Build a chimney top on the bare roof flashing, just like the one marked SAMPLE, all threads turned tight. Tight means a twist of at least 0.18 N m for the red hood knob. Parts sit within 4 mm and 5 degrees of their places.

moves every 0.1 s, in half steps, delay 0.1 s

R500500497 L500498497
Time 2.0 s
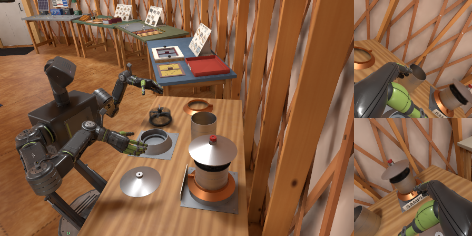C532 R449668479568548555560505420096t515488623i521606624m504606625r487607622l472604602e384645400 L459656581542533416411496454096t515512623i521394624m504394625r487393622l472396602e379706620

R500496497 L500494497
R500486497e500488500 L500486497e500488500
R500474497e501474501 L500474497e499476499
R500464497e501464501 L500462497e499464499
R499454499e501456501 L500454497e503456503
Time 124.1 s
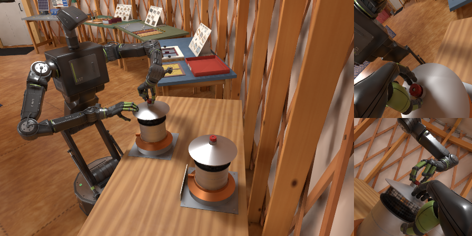C532 R431674549576563516561422514070t515504624i521589625m503591625r488590622l472591608e316658496 L456656554500600500566500425039t515480624i524427626m506427625r490458560l478460555e463599606

L501498501500424500500l500500502
Ri500498500m501488499 L504496504500400500500e525500567
Rm501488500 L503494506499396501500r500500502
L501492504499394501500l500500502e523492594
L500494503499394501500r500499501e518490599
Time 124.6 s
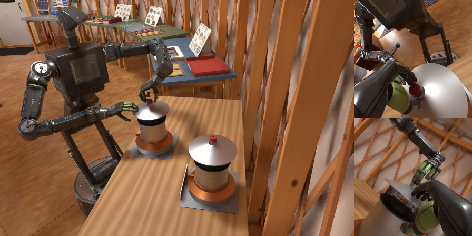C532 R431674549576563516561422514070t515504624i521588625m504590625r488590622l472591608e316658496 L457655555500600500600500491038t515480624i524427626m506427625r490461565l478460557e468600619

Ri500499501 L500494503499392501500r500499501
L500496503499396501500e503486596
Ri501500500 L497496503499426501500l501501501
L497496503497468500500
hold
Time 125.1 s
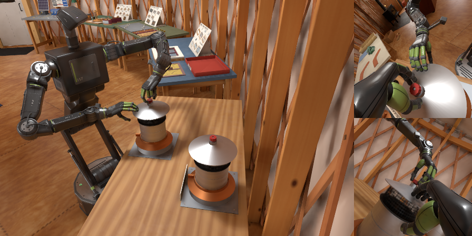C532 R431674549576563516561422514070t515504624i521588626m504590625r488590622l472591608e316658496 L457654555500600500573500568038t515480624i524427626m506427625r490460566l479461560e470597642

hold
hold
Ri500501500m500488499
hold
Ri499501500 L500500500
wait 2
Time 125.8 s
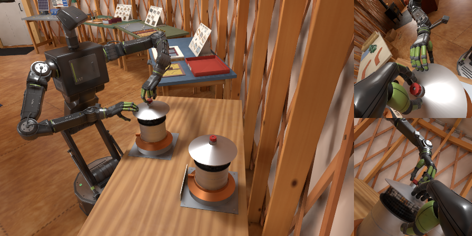C532 R431674549576563516561422514070t515504624i521590625m504589625r488590622l472591608e316658496 L457655555500600500573500568038t515480624i524427626m506427625r490460566l479461560e470597643

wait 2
L496498501t500495500i500505500m500504500
hold
L497498500t500495500i500506500m500504500
Lt500496500i500506500m500504500
Lt500496500i500506500m500504500
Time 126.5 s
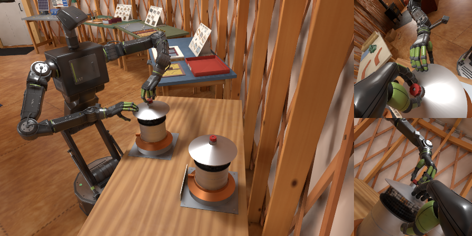C532 R431674549576563516561422514070t515504624i521590625m504589625r488590622l472591608e316658496 L456655555500600500573500568028t515475624i524432626m506431625r490460566l479461560e470597643

Lt500496500i500501500m500504500
Lt500496499i500504499m500502500
Lt501484495i499509497m500507497r500500498l500499498
Lt502473490i498515495m499512495r500500497l501500497
Lt503470489i497517495m499514494l501500497
L499498501500506500500t503471489i497517494m499514494r500500497l501500497
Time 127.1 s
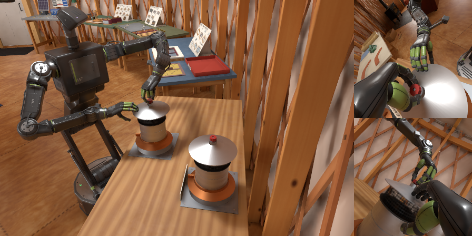C532 R431674549576563516561422514070t515504624i521590625m504589625r488590622l472591608e316658496 L456655555500600500573500568022t516471624i524435625m506434625r490460564l479461558e470597643

L500500500500538500500m500514494r500500497
L500502500501574499500l500500498e501516435
L500502500501590499500t501471489r500500497l500500498
L500502500500594500500e491508412
L499502501500594500500t498471488m500512495r500499497l500499498
